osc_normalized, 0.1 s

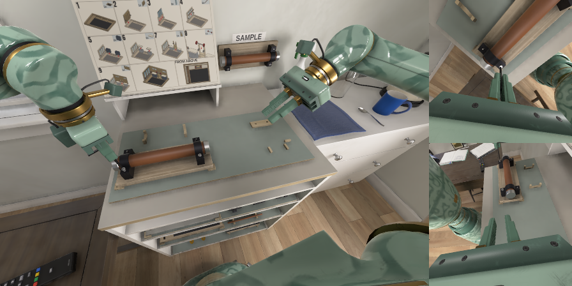R 421 -275 183, 2 75 -66, 100 -2 1, 20. L 469 136 139, 1 1 -100, -90 -43 -1, 4. Base. Head -20 49. Camera 171 -27 443, 61 -22 -76, -34 -94 0

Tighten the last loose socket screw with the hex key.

[0.000, 0.000, 0.000, 0.000, 0.000, 0.000, 0.63, -0.002, -0.004, -0.002, -0.002, -0.007, 0.334, 1.00, 0.000, 0.000, 0.000, 0.000, 0.000]
